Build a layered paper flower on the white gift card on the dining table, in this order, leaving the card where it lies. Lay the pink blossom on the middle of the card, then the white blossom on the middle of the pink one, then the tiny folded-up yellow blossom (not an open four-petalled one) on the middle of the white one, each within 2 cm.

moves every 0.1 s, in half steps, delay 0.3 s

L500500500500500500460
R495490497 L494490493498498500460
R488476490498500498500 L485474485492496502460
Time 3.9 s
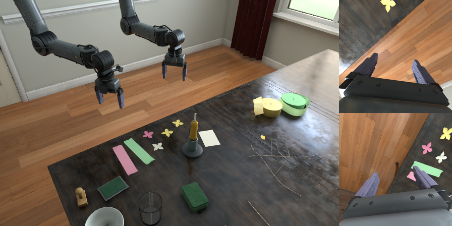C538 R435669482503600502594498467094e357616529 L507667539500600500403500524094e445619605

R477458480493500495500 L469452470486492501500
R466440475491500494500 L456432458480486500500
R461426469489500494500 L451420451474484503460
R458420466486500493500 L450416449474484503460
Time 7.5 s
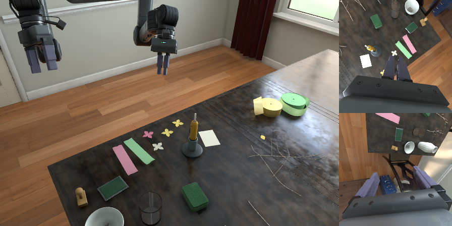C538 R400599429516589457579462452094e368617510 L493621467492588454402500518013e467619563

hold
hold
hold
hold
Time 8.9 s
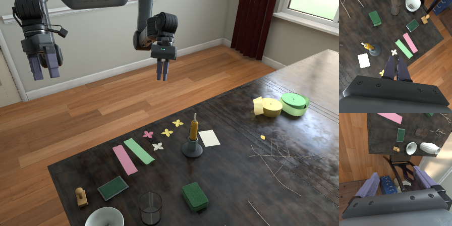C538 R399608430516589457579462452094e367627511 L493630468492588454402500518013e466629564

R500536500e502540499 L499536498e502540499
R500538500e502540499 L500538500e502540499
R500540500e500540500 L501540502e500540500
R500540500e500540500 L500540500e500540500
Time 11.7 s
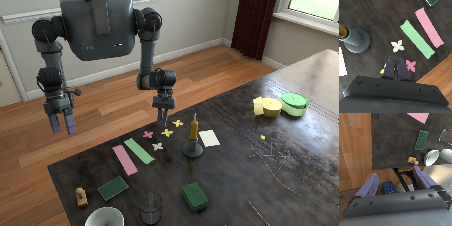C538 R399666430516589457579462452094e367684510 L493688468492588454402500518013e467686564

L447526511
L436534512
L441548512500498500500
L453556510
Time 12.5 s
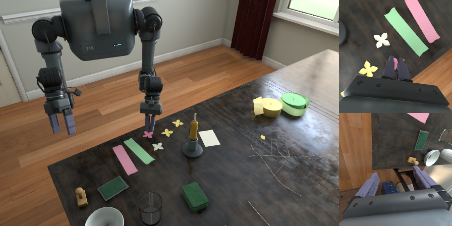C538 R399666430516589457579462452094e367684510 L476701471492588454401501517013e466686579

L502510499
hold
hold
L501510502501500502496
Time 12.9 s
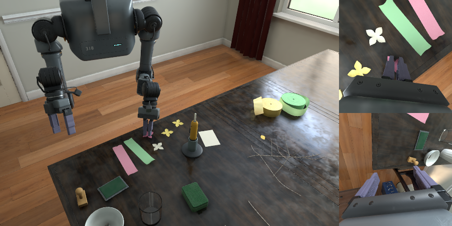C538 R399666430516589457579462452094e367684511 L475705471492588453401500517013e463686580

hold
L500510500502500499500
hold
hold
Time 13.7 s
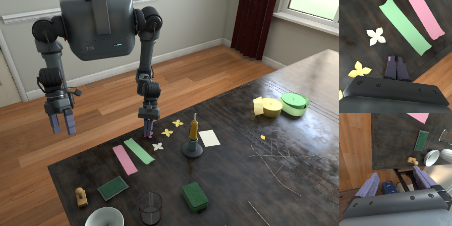C538 R400666430516589457579462452094e367684511 L475705471492588453402500517007e463686580

L499484503
L510458502500500500504
L531436500500500500500
L552438501
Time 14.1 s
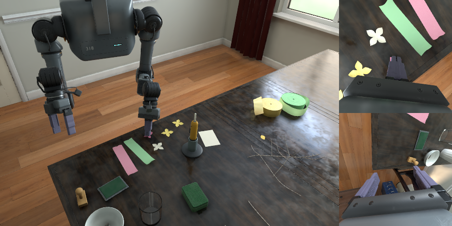C538 R399666430516589457579462452094e367684511 L476705471492588454402500517002e464686580

L564452504
L563468505e482498464
L549482505
L530492503
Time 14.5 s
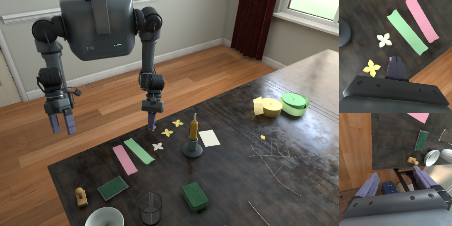C538 R400666430516589457579462452094e367684511 L482694471492588454401500517002e468687574

hold
hold
hold
L500500500
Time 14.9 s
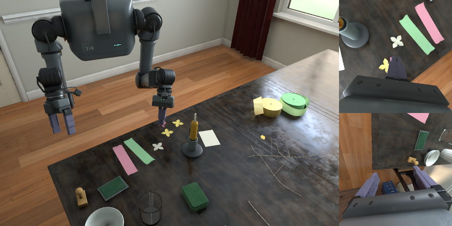C538 R399666430516589457579462452094e367684511 L493689472492588454402500517002e465686568

hold
L512500501500498500500
L528500502500492500500
L553500503498486501500
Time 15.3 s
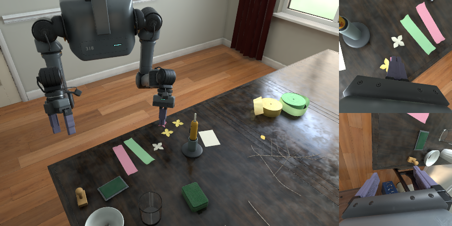C538 R399666430516589457579462452094e367684511 L493689472492588454401500517002e465686568

L579502505497478499500
L593502507499472498500
L602502507499470498500
L606500503497472499500
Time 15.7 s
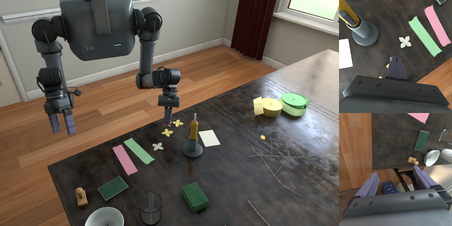C538 R399666430516589457579462452094e367684511 L501689473495588452400500510002e466686566

L606500497497472499500
L604502488499470498500
L603504478499470498500
L590516471497472499500
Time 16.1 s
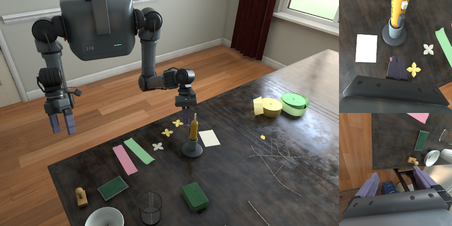C538 R399666430516589457579462452094e367684511 L527689474507587451401500485002e472686559

L572540469497476499500
L547556477499482498500
L521558489
L505548497500498500500
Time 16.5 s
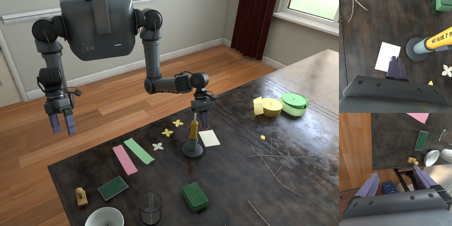C538 R400666430516589457579462452094e367684511 L547694468517587453406500465002e480684550

L499532498
L499516498
hold
L501502502
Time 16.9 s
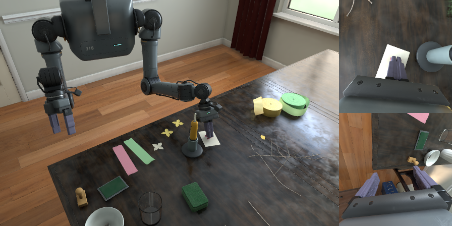C538 R399666430516589457579462452094e367684511 L549704467519587454408500462002e475683547

hold
hold
L499500498500500500511
hold
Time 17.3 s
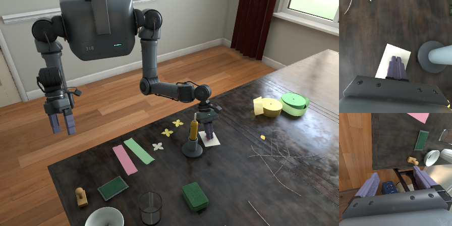C538 R399666430516589457579462452094e367684511 L550705467519587454408500462002e474683547

hold
hold
hold
L500488500
L498470501
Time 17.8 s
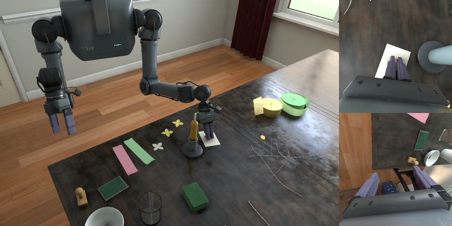C538 R399666430516589457579462452094e367684511 L550705466519587454408500462013e474683547

L489452505
L474436511500502500500
L452442520500506500500e521510543
L428462529500512500500
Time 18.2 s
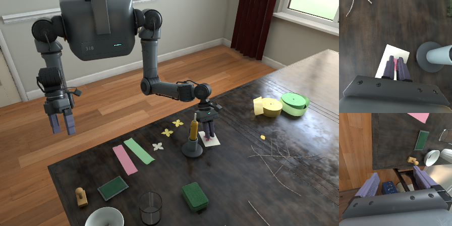C538 R399666430516589457579462452094e367684511 L549700467519587454408500461013e479683549

L409482528500512500500
L400494514501512502500
L402496495501514502500
L406496478500514500500
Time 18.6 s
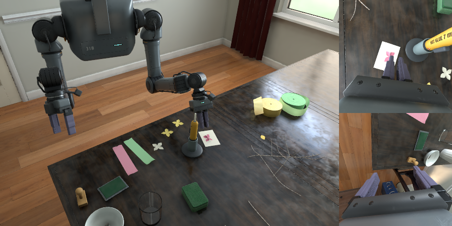C538 R400666430516589457579462452094e368684511 L539690471518586453406500466013e481685557

L411496464500512500500
L417498459501512502500
L435498463501512502500
L454498471500508500500
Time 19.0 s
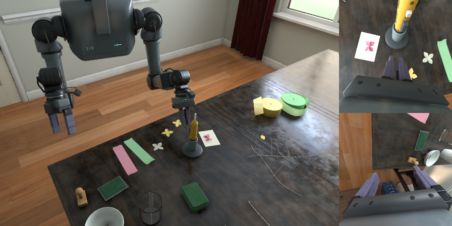C538 R399666430516589457579462452094e367684511 L518688470513587452403501475013e482686568

L473500482500504500500
L490500494
hold
hold
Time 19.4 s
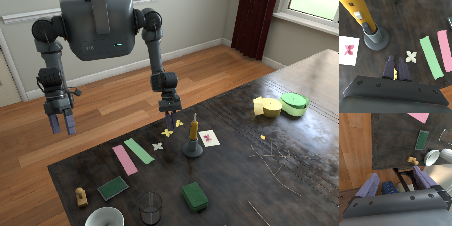C538 R399666430516589457579462452094e367684511 L502688462509587451402501482013e487686565

L499500498
L488504490
L476512479498502501500
L462522468
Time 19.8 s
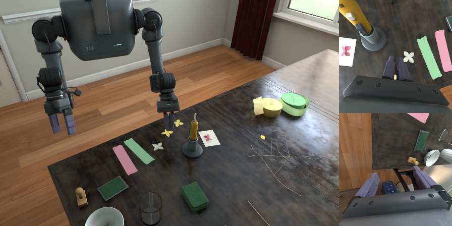C538 R399666430516589457579462452094e367684511 L502688462509587451402500483013e487686564

L451532460e508496476
L456544462e501496475
L467552470e474500484
L478548482e461504493
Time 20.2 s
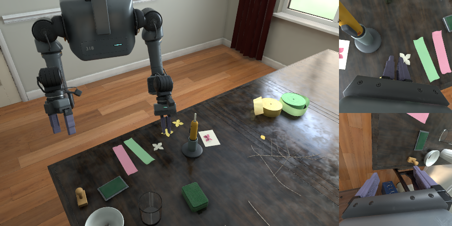C538 R399666430516589457579462452094e367684511 L497691458508587451401500483013e486686563

L488538495e462504499
L497526499
L502518499
hold
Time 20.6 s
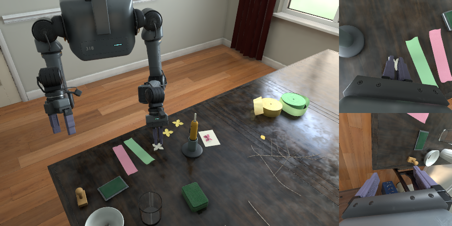C538 R399666430516589457579462452094e367684511 L489701451508587451401500484013e482685559

hold
hold
L501502502500500500496
hold
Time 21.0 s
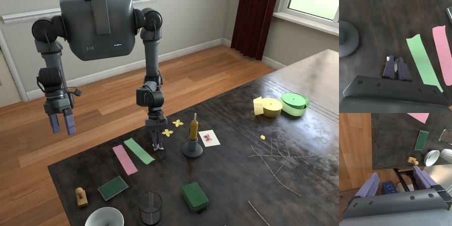C538 R399666430516589457579462452094e367684511 L489705451508587451401500484013e478686559

hold
hold
L500502500501500502497
hold
L498502501502500499497
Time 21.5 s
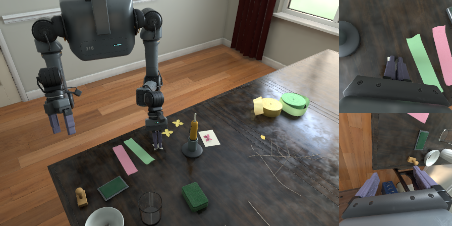C538 R399666430516589457579462452094e367684511 L489705451508586450401500484007e477686559

hold
L501500502
L501486502500500500504
L504466503
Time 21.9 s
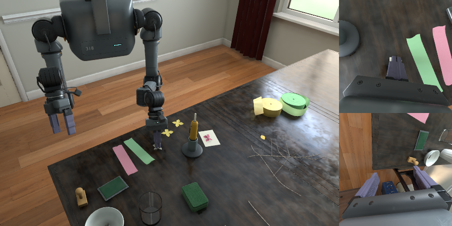C538 R399666430516589457579462452094e367684511 L489705451508587451401500483002e478686559

L517444512
L531434522
L546444538
L550460547
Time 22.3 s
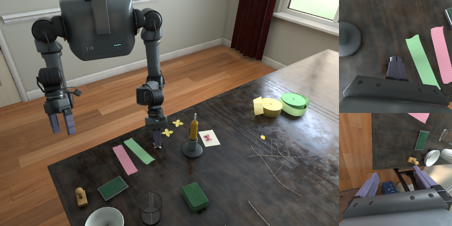C538 R399666430516589457579462452094e367684511 L489702451508587451401500483002e482685558

L542478539
L530488525e496504518
L517494512500500500500e492504511
hold
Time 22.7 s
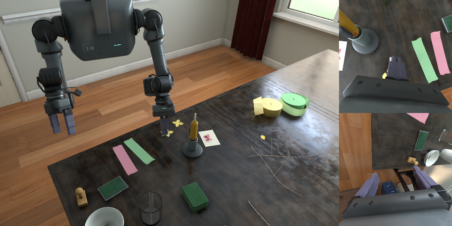C538 R399666430516589457579462452094e368684511 L499689460508587451401500484002e494684561

hold
L516500510500498500500
L538500521500494500500
L562502534500490500500
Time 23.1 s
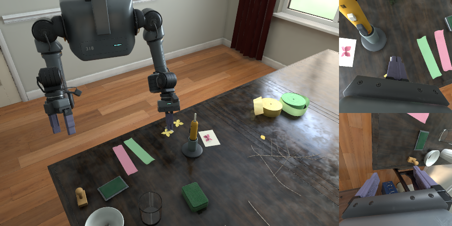C538 R399666430516589457579462452094e367684511 L502688462508587451401500484002e493685563

L580504540500488500500
L594502536500488500500
L599502524499488498500
L603502500501486497500
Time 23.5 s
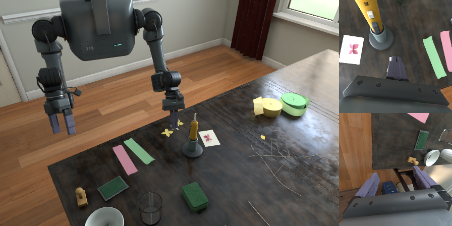C538 R399666430516589457579462452094e367684511 L510688467510587451402500480002e492685566

L602508480501486497500
L592526470499488498500
L572548469500488500500
L540558478
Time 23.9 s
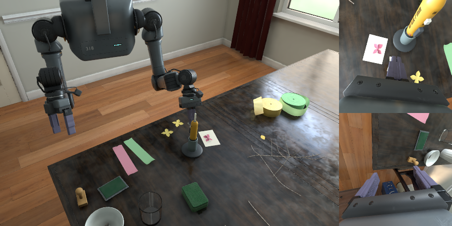C538 R399666430516589457579462452094e368684511 L531689472514587452404499471002e489685562

L517554489499496498500
L505542497
L500528500
L499512498
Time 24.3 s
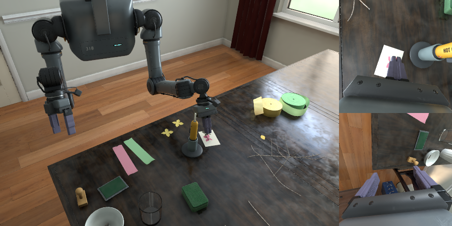C538 R399666430516589457579462452094e367684511 L547697466518587453407499464002e482683548

hold
hold
hold
L500500500500500500511
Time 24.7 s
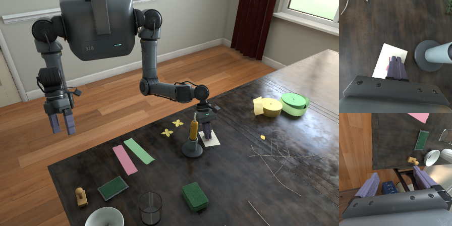C538 R399666430516589457579462452094e367684511 L548704466519586453407500463002e475682544

hold
L500500500
hold
hold
hold
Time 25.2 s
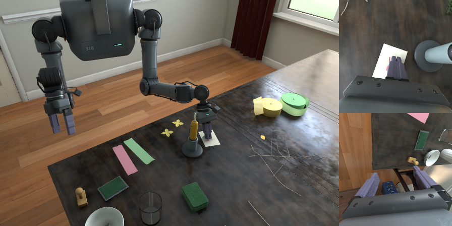C538 R399666430516589457579462452094e367684511 L548704466519586453407500463002e475682544

L500496500
L502478499
L509460500
L535444503500496500500
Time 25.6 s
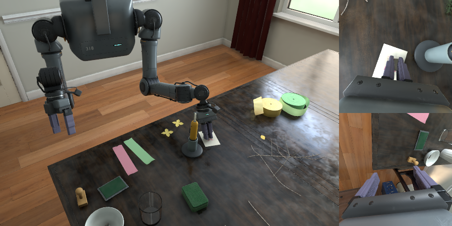C538 R399666430516589457579462452094e367684511 L548704466519586453407500463013e475682544

L564438504499492498500
L589450503497490499500
L602470503497488499500
L607486505496486497500
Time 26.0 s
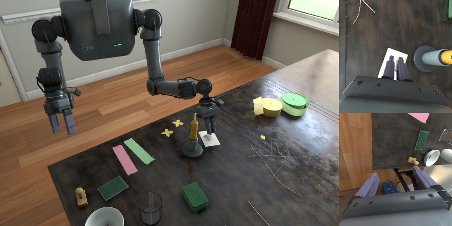C538 R399666430516589457579462452094e367684511 L553694466520586453408500461013e484682546

L610494505496484497500
L607496505496486497500
L601496505496486497500
L578498504496488497500
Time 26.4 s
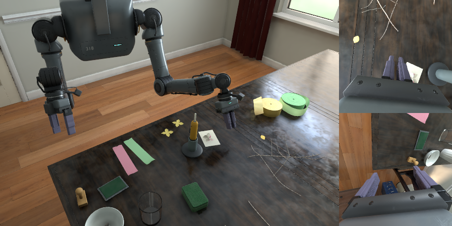C538 R399666430516589457579462452094e367684511 L575688467525585454412500452013e495676537

L551500504499492498500
L526502503
L508500503499498498500
L500500500499498498500
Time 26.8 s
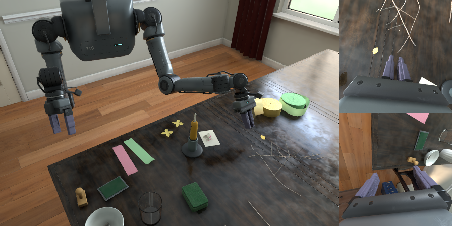C538 R400666430516589457579462452094e367684511 L596688468531583454417500444013e503666526

hold
L503502501500500500517
L517506503
L533512504500502500500
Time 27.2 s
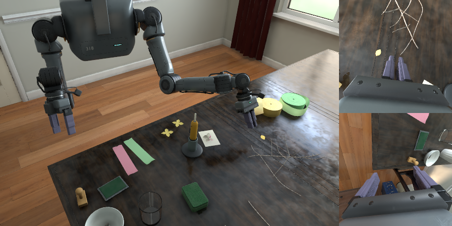C538 R399666430516589457579462452094e367684511 L597688468532583454418500443013e503666525

L554520505502504499500e529478490
L569528508502504499500
L567542509500504500500
L554554505499504498500
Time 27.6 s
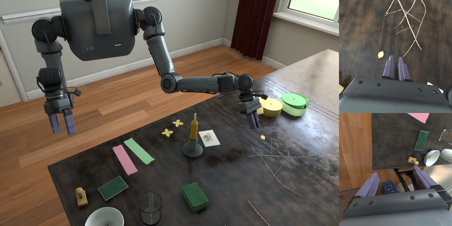C538 R399666430516589457579462452094e367684511 L604691468531583454417500444025e507663523

L530552501499504498500
L512542501
L504530503500500500500
L501520502
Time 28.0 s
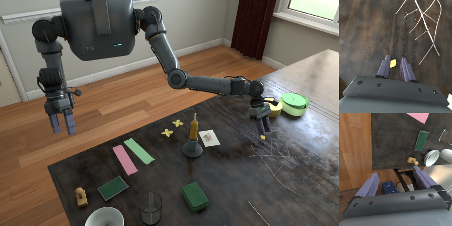C538 R400666430516589457579462452094e367684511 L615701469530583453415501447030e514657522

hold
hold
hold
L499502498500500500494
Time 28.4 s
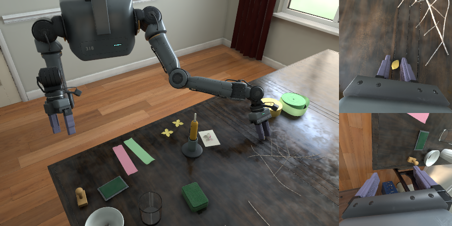C538 R399666430516589457579462452094e367684511 L616705470530583453415500447030e514657522

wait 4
L503502501500500500494
hold
L503502501500500500494
hold
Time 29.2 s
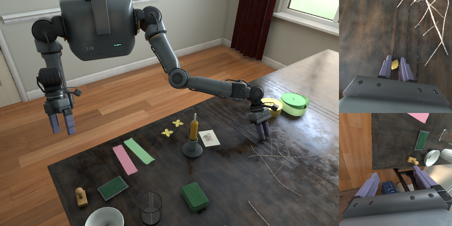C538 R399666430516589457579462452094e367684511 L615705470529583453415500447024e514657522

L500502500500500500496
hold
L500502500500500500497
hold
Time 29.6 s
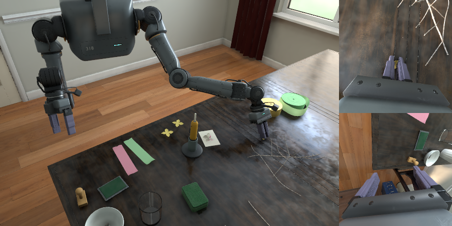C538 R399666430516589457579462452094e367684511 L616705470529583453415500447010e514657522

L500502500500500500497
hold
hold
L498492501500500500504
